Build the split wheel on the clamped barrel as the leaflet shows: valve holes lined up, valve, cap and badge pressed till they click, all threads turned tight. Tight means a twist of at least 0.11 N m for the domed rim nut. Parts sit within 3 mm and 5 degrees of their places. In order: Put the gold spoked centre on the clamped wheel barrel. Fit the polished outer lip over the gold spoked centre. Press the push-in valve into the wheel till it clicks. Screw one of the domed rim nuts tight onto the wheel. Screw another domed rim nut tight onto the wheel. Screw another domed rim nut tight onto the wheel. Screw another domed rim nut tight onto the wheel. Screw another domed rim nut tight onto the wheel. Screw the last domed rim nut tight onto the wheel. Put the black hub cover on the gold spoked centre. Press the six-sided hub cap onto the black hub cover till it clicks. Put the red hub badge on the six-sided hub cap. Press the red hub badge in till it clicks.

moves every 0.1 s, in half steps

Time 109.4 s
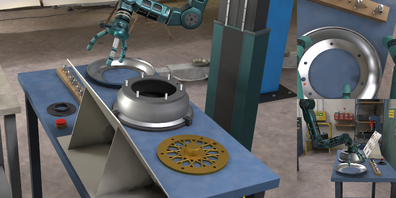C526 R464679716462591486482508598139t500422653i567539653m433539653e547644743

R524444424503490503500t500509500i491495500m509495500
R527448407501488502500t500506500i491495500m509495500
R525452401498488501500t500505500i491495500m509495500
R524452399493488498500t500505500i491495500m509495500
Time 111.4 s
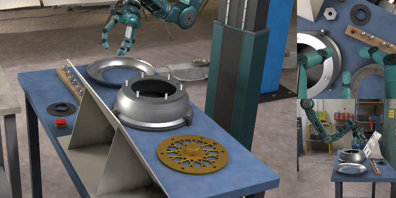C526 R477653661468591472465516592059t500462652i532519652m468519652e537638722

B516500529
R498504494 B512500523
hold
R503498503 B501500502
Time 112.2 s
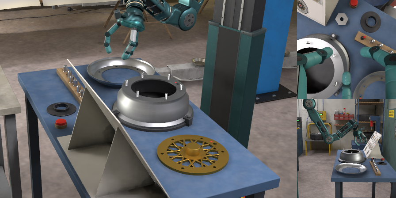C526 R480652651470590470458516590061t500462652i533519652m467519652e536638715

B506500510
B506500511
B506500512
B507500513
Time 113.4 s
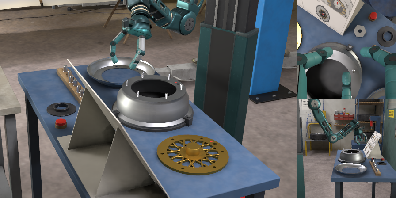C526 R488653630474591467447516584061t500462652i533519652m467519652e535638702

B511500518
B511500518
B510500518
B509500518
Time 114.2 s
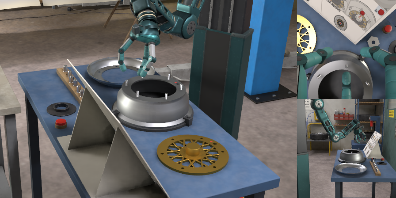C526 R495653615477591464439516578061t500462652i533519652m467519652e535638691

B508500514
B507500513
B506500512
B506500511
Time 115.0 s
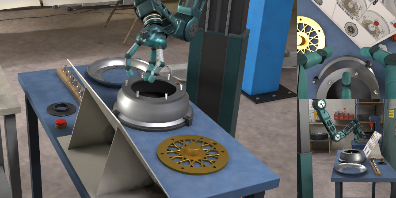C526 R501653606480591463434516574061t500462652i533519652m467519652e536638685

B502500502
hold
hold
hold
hold
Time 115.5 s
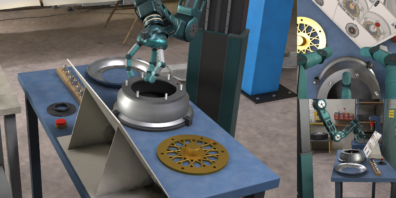C526 R501653605480591463434516574061t500462652i533519652m467519652e536638684

hold
hold
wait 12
R504486493501502498500
R511476482500506494500
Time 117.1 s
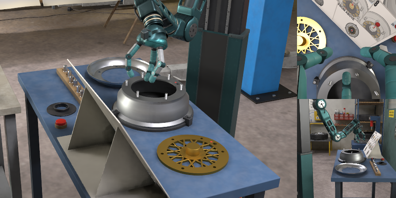C526 R501652605480591463435516574061t500462652i533519652m467519652e535637684

R529502464497512490500
R545540449494518487500
R560560443489522484500
R568556440487524483500
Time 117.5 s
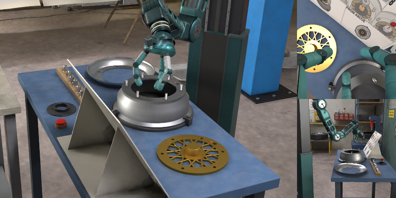C526 R509657595484591462445524580061t500461652i533519652m467519652e540638682

R575552443489524483500
R577546442493522483500
R575542443507520481500
R573536443521516479500
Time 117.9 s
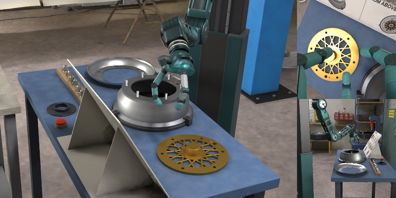C526 R525667584489592462463532587061t500461652i533519652m467519652e547638680

R562530448534512482500
R550528458542508486500
R539530470543506489500
R529534479535506492500
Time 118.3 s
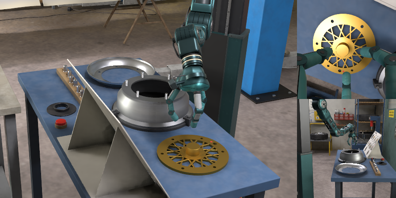C526 R536674575498599490472509595061t500461652i533519652m467519652e547627662

R517534489522506496500
R507534496510504497500
R502524501
R501508502500500500500
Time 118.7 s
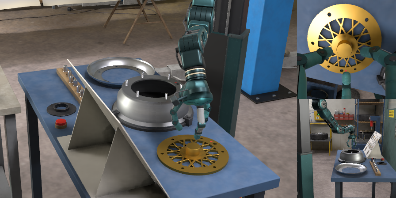C526 R539680574500600500475500597061t500461652i533519652m467519652e548622656

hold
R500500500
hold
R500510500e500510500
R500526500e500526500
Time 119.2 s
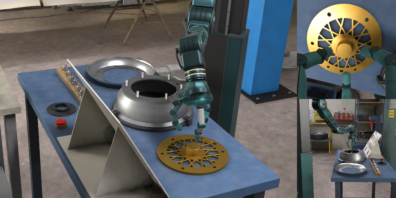C526 R539681574500600500474500597061t500461652i533519652m467519652e548622656

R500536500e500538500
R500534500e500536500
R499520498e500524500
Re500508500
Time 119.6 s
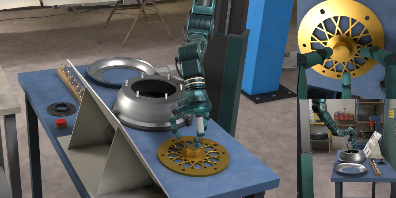C526 R539688574500600500474500597061t500461652i533519652m467519652e548629656

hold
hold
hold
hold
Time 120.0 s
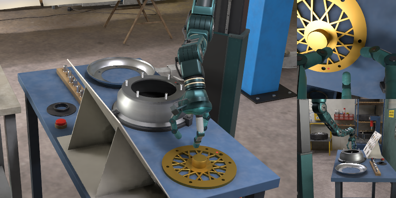C526 R539688574500600500474500597061t500461652i533519652m467519652e548629656

hold
R503476510492498502500
R506452521482498503500
R514452540468496505500
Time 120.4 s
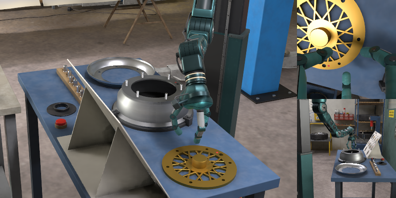C526 R539683576499600494473505596061t500461652i533519652m467519652e549634660

R520466555458494506500
R526476574454492507500
R530474589454490507500
R534472602469486507500
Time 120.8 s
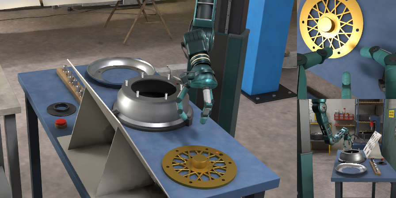C526 R544676589495593463468533589061t500461652i533519652m467519652e554649687

R535468606487484506500
R532464603499484504500
R530462602506484505500
R526460596507484504500
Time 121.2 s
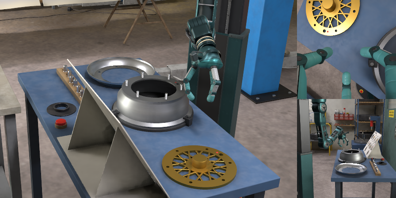C526 R551669610496591458457536582061t500461652i533519652m467519652e558654706

R520456590507484502500
R514462577503488503500
R507478560497492503500
R503492539
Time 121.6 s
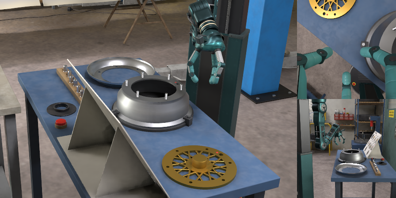C526 R554662626497591458449534579061t500461652i533519652m467519652e560655716

hold
hold
R499502498
hold
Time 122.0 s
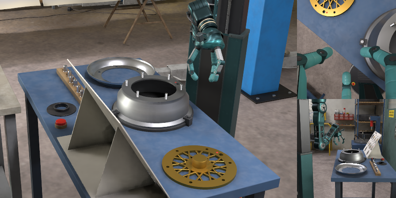C526 R554661628497591458448535578061t500461652i533519652m467519652e561655717

hold
hold
B500500504
B500500508
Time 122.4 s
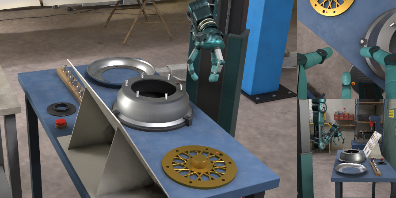C526 R554661628497591458448535578061t500461652i533519652m467519652e561655717

B500500511
B500500509
hold
hold
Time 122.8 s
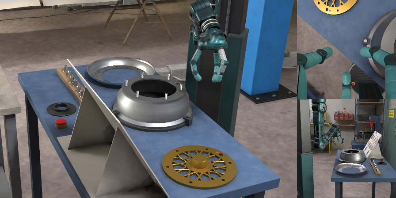C526 R557661628498591458446535577061t500461652i533519652m467519652e561655717

hold
hold
hold
hold
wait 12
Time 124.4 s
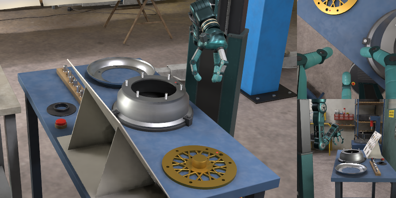C526 R557661628498591458446535577061t500461652i533519652m467519652e561655717

R513482500500496500500
R528468504500490500500
R560482507502476501500
R589508511503464503500
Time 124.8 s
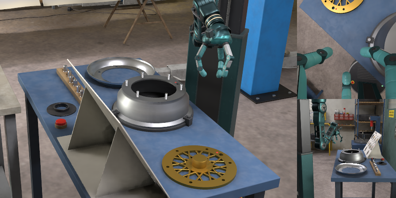C526 R563658629501591458440534572061t500461652i533519652m467519652e560655715

R605516517502460501500
R608508520500462500500
R600500523499466498500
R590496522499472496500
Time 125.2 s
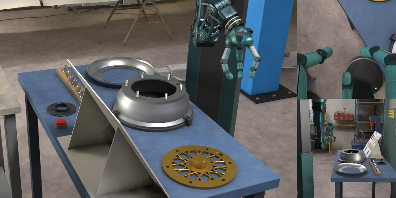C526 R585660633511591460423532554061t500461652i533519652m467519652e560655716

R572504516499478496500
R553512511499482496500
R529512508
R511504503
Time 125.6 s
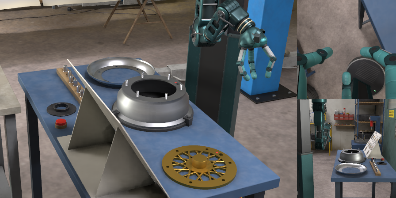C526 R597661636517591462417534544061t500461652i533519652m467519652e560655717

hold
hold
hold
B500500497
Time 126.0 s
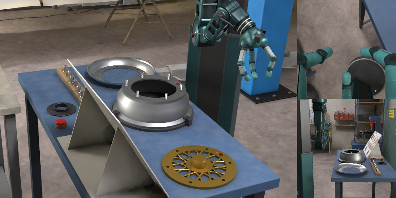C526 R597661636517591462417535544061t500461652i533519652m467519652e560655717

B500500492
B499500485
B499500479
B499500474
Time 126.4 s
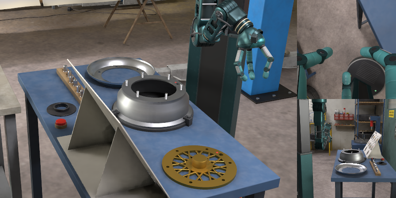C526 R593661635516591461419535547061t500461652i533519652m467519652e560655718

R498500501 B499500468
B499500462
B499500457
B498500452
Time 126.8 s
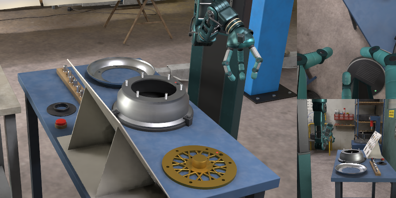C526 R583661633512591460424535555061t500461652i533519652m467519652e558655719

B498500447
B498500442
B498500437
B497500433
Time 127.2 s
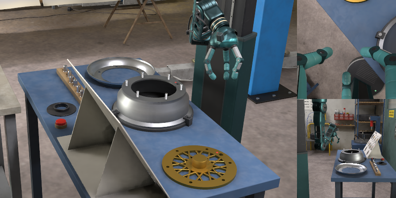C526 R567661633505591458434535567061t500461652i533519652m467519652e556655722

B497500429
B497500426
R498500501 B498500423
B497500419
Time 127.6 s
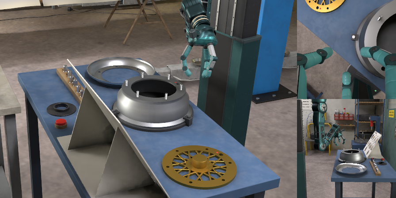C526 R546661637496591458450535579061t500461652i533519652m467519652e555655726

B497500416
B497500414
B497500413
B497500411
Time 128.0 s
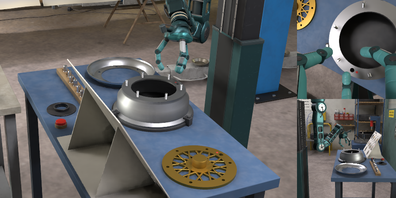C526 R524661646486591460470535589061t500461652i533519652m467519652e554655730

B497500410
B497500409
B496500409
B496500409
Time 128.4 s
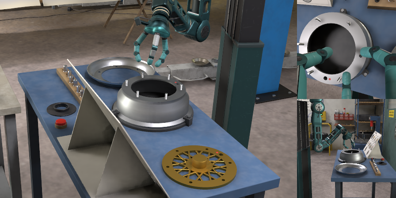C526 R503661662476591465494535594061t500461652i533519652m467519652e554655735

B497500410
B497500411
B497500413
B497500414
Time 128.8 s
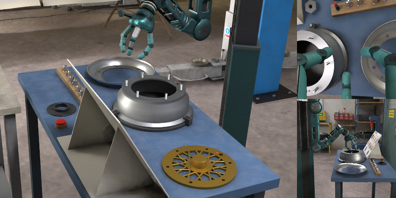C526 R488661682468591472518535592061t500461652i533519652m467519652e556655740

B497500416
B497500419
B497500422
B497500425
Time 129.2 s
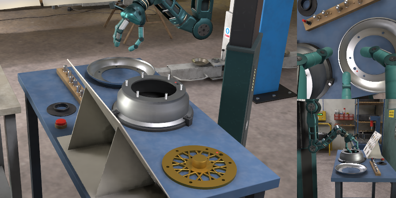C526 R479661703463591480539535585061t500461652i533519652m467519652e558655744

B497500429
B497500433
B497500438
B498500442
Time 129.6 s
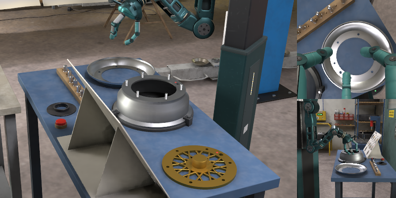C526 R475661722460591488555535576061t500461652i533519652m467519652e561655747

B498500447
R499500498 B498500452
B498500458
B499500463
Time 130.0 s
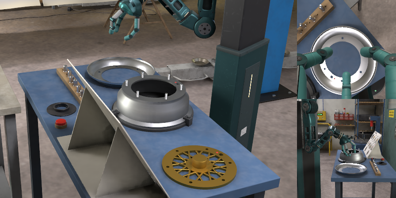C526 R475661736458591494565535567061t500461652i533519652m467519652e563655748

B499500469
B499500475
B499500481
B499500486
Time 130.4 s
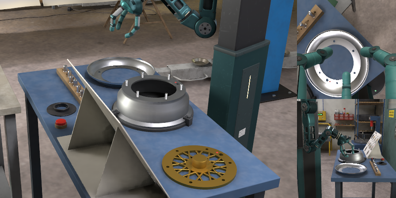C526 R476661743458591497570535562061t500461652i533519652m467519652e565655749

R501500498 B500500492
B498500497
B491500500
B481500501
